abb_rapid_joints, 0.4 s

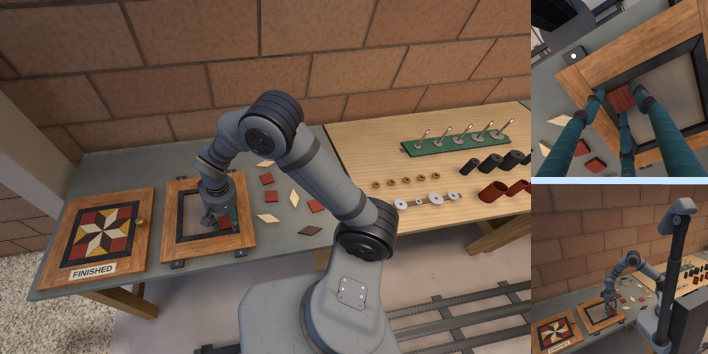R joints 33 -87 42 104 -9 38 27, 411 222 36, -1 1 -100, -27 96 1, 58. Torso joints 781. Base. Head -10 52. Camera 14 156 768, 61 -11 -79, -17 -99 0
MoveAbsJ [33.1,-87.2,42.4,104.2,-8.8,38.5,27.5], vmax, fine, tool0;
g_MoveTo 58.1;
Set_torso [780.7];
Set_base [0.0,0.0,0.0];
Set_head [-9.9,52.0];

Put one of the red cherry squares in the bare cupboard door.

MoveAbsJ [33.3,-87.6,42.4,104.6,-8.9,38.2,27.9], vmax, fine, tool0;
g_MoveTo 68.3;
Set_base [0.0,0.2,0.0];
Set_head [-10.0,51.9];
